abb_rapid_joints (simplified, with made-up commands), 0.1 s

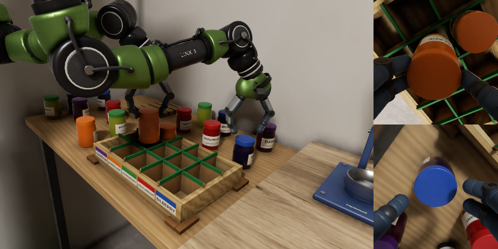R joints 14 9 95 -19 -68 -150, 556 -374 121, 0 0 -100, -74 67 0, 57, tips 0 -38 146, 12 36 146, -12 36 147. L joints -57 8 101 -15 -72 -157, 370 -181 155, 0 0 -100, 82 -57 0, 46, tips 0 31 144, 12 -32 146, -12 -32 146. Torso joints 785. Base. Camera -22 -689 380, 67 63 -38, 70 -71 5
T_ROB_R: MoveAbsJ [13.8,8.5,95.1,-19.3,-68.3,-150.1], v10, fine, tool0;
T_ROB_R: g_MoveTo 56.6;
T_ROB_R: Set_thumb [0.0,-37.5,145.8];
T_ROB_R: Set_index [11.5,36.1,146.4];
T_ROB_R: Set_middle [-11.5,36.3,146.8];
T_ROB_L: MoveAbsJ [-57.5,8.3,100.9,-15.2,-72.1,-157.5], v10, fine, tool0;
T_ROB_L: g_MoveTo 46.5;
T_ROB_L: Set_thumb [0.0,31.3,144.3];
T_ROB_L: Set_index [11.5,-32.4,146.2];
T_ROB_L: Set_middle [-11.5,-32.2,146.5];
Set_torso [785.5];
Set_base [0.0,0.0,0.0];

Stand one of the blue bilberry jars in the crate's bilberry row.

T_ROB_R: MoveAbsJ [13.8,8.5,94.3,-19.4,-67.5,-149.8], v40, fine, tool0;
T_ROB_R: g_MoveTo 60.6;
T_ROB_R: Set_thumb [0.0,-40.5,145.8];
T_ROB_R: Set_index [11.5,39.1,146.4];
T_ROB_R: Set_middle [-11.5,39.3,146.8];
T_ROB_L: MoveAbsJ [-57.5,8.2,100.6,-15.3,-71.6,-157.3], v20, fine, tool0;
T_ROB_L: g_MoveTo 31.8;
T_ROB_L: Set_thumb [0.0,4.2,135.2];
T_ROB_L: Set_index [11.5,-8.6,139.3];
T_ROB_L: Set_middle [-11.5,-7.4,139.5];
Set_base [0.0,-0.1,0.0];
